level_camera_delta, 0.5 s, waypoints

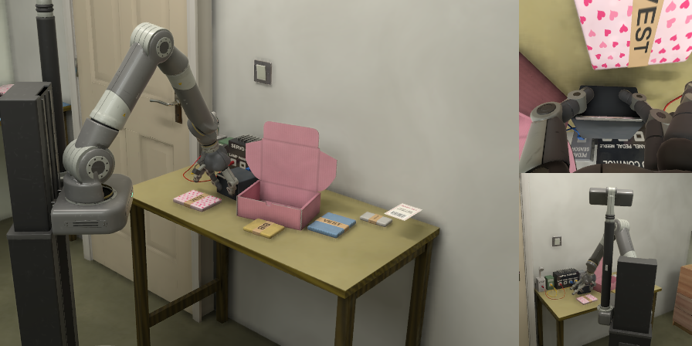R -106 943 2255, 26 93 25, -68 -1 73, 43, tips 0 -32 176, 30 125 157, 0 34 179, -30 122 159. Camera 987, 1 37 93, 100 -2 0

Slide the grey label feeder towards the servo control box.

R473444486494496503528t500484500i500501499m500511499r500503497
